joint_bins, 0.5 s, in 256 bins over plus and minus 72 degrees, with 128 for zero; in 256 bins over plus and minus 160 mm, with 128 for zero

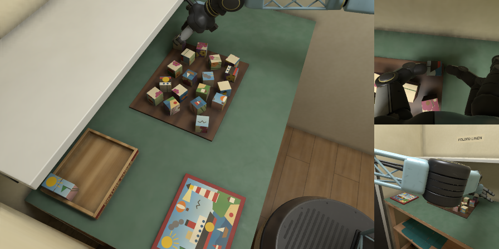R joints 57 101 84 78 -111 42 105, 975 -228 69, 64 11 -76, 20 -98 2, 40, tips 0 -33 158, 30 124 157, 0 30 160, -30 125 157. Torso joints 616. Camera 482 459 738, 29 -45 -84, -83 -56 1

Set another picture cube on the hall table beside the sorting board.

127 130 126 126 127 126 128 63 128 129 128 128 128 128 128 126 128 128 128 128 128
